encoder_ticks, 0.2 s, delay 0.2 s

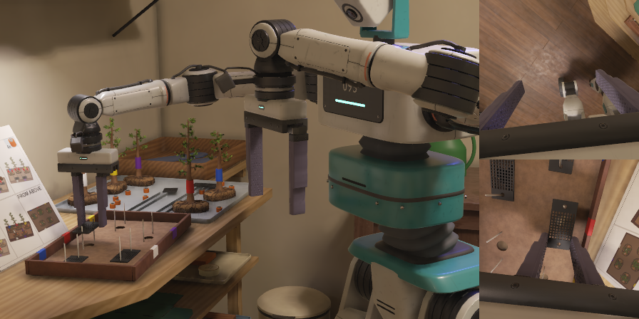R joints 84 53 -89 63 88 -86 -41, 549 -443 61, -1 -1 -100, 78 -63 0, 40. L joints 106 42 -86 109 -74 99 -111, 408 166 231, 0 0 -100, 0 -100 0, 128. Torso joints 362. Base. Camera 1029 1283 559, -44 -88 -20, -89 45 -2
3005,2646,1036,2761,3053,1074,1584,40,3255,2526,1066,3291,1208,3179,785,128,362,0,0,2048

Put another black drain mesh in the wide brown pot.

2961,2638,1037,2746,3045,1117,1578,34,3255,2527,1066,3291,1208,3179,785,128,362,0,0,2048
